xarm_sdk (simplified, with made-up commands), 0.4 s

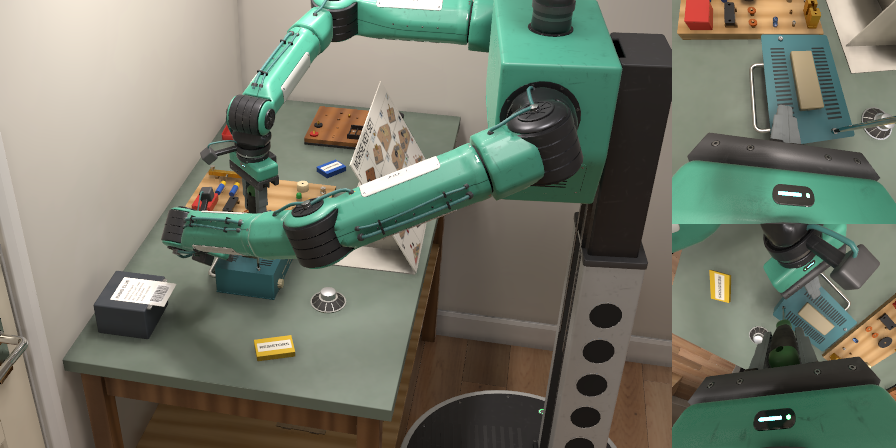R 600 62 224, 0 0 -100, 67 -74 1, 33. L 672 23 81, -26 -66 -70, -93 37 -1, 0. Base. Camera 278 1639 1245, 8 -83 -55, -100 -10 0
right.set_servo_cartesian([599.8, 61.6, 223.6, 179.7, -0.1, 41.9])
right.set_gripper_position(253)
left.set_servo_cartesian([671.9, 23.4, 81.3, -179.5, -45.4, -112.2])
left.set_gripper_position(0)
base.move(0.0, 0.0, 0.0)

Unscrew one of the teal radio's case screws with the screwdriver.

right.set_servo_cartesian([600.7, 62.2, 228.0, 179.6, 0.0, 5.9])
right.set_gripper_position(178)
left.set_servo_cartesian([670.6, 23.3, 72.4, -179.8, -44.7, -112.0])
left.set_gripper_position(4)
